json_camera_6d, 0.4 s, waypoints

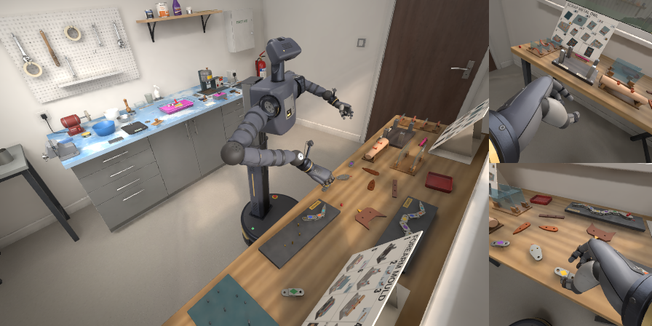R 402 79 1167, 42 43 80, 76 31 -57, 22, tips 15 21 124, 15 72 125, 6 43 74, -10 40 66, -21 40 59. L 712 -316 1630, 3 95 -31, -100 6 7, 15, tips 15 -26 124, 15 -68 126, 7 -43 74, -10 -40 66, -21 -39 60. Base. Camera 824, -9 -82 -56
{"right": {"position": [0.402, 0.079, 1.167], "rotation": [0.487, -0.851, 0.196, 0.764, 0.307, -0.567], "gripper": 0.022, "thumb": [0.015, 0.021, 0.124], "index": [0.015, 0.072, 0.125], "middle": [0.006, 0.043, 0.074], "ring": [-0.010, 0.040, 0.066], "little": [-0.021, 0.040, 0.059]}, "left": {"position": [0.712, -0.316, 1.630], "rotation": [-0.081, -0.302, -0.950, -0.996, 0.057, 0.067], "gripper": 0.015, "thumb": [0.015, -0.026, 0.124], "index": [0.015, -0.068, 0.126], "middle": [0.007, -0.043, 0.074], "ring": [-0.010, -0.040, 0.066], "little": [-0.021, -0.039, 0.060]}, "base": [0.000, 0.000, 0.000]}

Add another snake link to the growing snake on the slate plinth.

{"right": {"position": [0.397, 0.097, 1.165], "rotation": [0.555, -0.829, 0.073, 0.651, 0.378, -0.658], "gripper": 0.022, "thumb": [0.015, 0.021, 0.124], "index": [0.015, 0.072, 0.125], "middle": [0.006, 0.043, 0.074], "ring": [-0.010, 0.040, 0.066], "little": [-0.021, 0.040, 0.059]}, "left": {"position": [0.712, -0.316, 1.630], "rotation": [-0.081, -0.302, -0.950, -0.996, 0.057, 0.067], "gripper": 0.015, "thumb": [0.015, -0.026, 0.124], "index": [0.015, -0.068, 0.126], "middle": [0.007, -0.043, 0.073], "ring": [-0.010, -0.040, 0.066], "little": [-0.022, -0.039, 0.059]}, "base": [0.000, 0.000, 0.000]}
